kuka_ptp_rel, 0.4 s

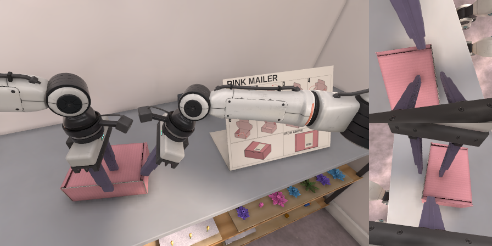R joints 87 19 -93 94 98 -57 -22, 435 93 85, -3 51 -86, 100 6 0, 0. L joints 114 41 -120 112 102 -71 -23, 419 186 85, 0 0 -100, -100 -6 0, 53. Torso joints 301. Base. Camera 154 -4 499, 76 -3 -65, -4 -100 0

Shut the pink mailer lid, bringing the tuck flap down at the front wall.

R: PTP_REL {A1 1.62, A2 1.24, A3 1.33, A4 1.68, A5 1.17, A6 -1.62, A7 0.70}
L: PTP_REL {A1 2.29, A2 -0.16, A3 1.30, A4 -0.30, A5 2.36, A6 -2.04, A7 -0.44}
L: GRIP(30.2)
